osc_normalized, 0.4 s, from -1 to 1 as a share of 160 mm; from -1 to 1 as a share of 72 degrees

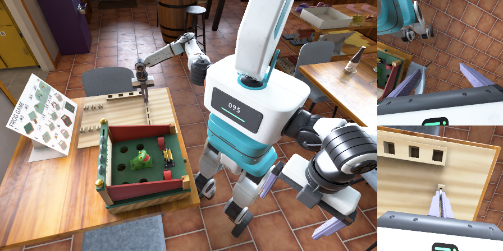R 73 -674 48, 0 0 -100, -85 53 0, 6. L 319 304 419, 0 0 -100, 0 100 0, 128. Base. Camera 646 256 939, -50 -47 -73, -70 71 2

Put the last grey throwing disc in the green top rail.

[0.267, 0.118, 0.367, 0.004, -0.004, -0.019, 1.00, 0.000, 0.000, 0.000, 0.000, 0.000, 0.000, -1.00, 0.000, 0.000, 0.000]
